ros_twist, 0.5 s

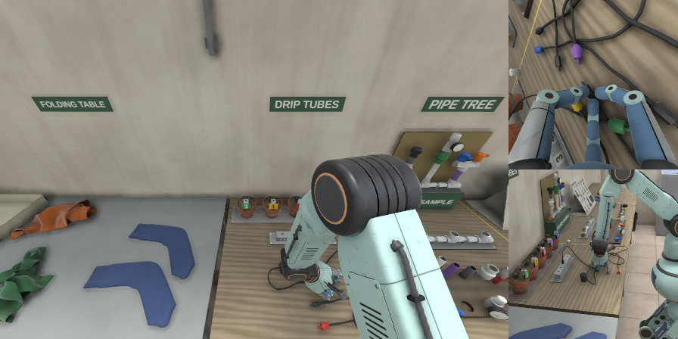R 368 -60 844, 12 -62 -77, -16 75 -64, 12, tips 0 -16 144, 10 6 143, -12 7 143. Base. Camera 60 210 1550, 82 0 -58, 0 -100 0

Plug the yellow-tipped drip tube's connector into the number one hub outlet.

twist: {linear: {x: -0.007, y: 0.012, z: -0.004}, angular: {x: -0.04, y: -0.01, z: -0.27}}
gripper: {position: 0.018}
thumb: {thumb_x: 0.000, thumb_y: -0.018, thumb_z: 0.011}
index: {index_x: 0.027, index_y: 0.016, index_z: 0.016}
middle: {middle_x: -0.025, middle_y: 0.015, middle_z: 0.016}
cmd_vel: {linear: {x: 0.000, y: 0.000}, angular: {z: 0.000}}
